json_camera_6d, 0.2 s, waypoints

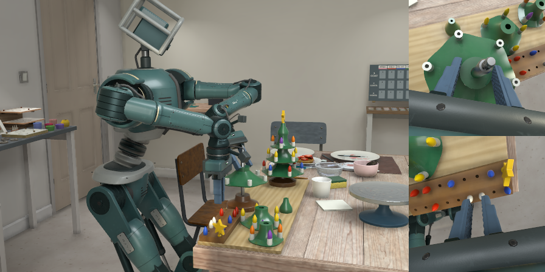R 43 181 1347, 2 98 18, -33 17 -93, 16. L 131 98 1564, 43 83 -34, -75 13 -65, 45. Base. Camera 535, -2 -98 -18
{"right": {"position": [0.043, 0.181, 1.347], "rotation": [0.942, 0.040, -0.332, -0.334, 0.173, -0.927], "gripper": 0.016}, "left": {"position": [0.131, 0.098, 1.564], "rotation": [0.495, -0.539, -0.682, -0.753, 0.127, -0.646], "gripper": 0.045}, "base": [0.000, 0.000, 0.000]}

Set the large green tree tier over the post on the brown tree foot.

{"right": {"position": [0.044, 0.181, 1.346], "rotation": [0.938, 0.043, -0.343, -0.345, 0.170, -0.923], "gripper": 0.016}, "left": {"position": [0.131, 0.141, 1.572], "rotation": [0.494, -0.539, -0.682, -0.753, 0.126, -0.646], "gripper": 0.039}, "base": [0.000, 0.001, 0.000]}
